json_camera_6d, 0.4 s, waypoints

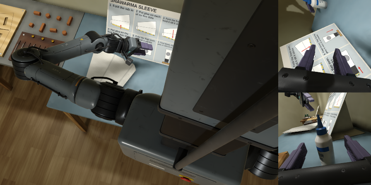R 338 -95 1360, -90 -40 15, 43 -85 32, 94. L 35 -206 1281, 79 3 61, -58 34 74, 46. Base. Camera 2091, 0 -35 -94
{"right": {"position": [0.338, -0.095, 1.360], "rotation": [0.001, -0.349, -0.937, 0.428, -0.847, 0.316], "gripper": 0.094}, "left": {"position": [0.035, -0.206, 1.281], "rotation": [0.182, 0.940, -0.288, -0.583, 0.339, 0.739], "gripper": 0.046}, "base": [0.000, 0.000, 0.000]}

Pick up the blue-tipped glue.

{"right": {"position": [0.322, -0.102, 1.363], "rotation": [-0.001, -0.350, -0.937, 0.429, -0.846, 0.315], "gripper": 0.094}, "left": {"position": [0.035, -0.206, 1.281], "rotation": [0.182, 0.940, -0.287, -0.583, 0.339, 0.739], "gripper": 0.046}, "base": [0.000, 0.000, 0.000]}
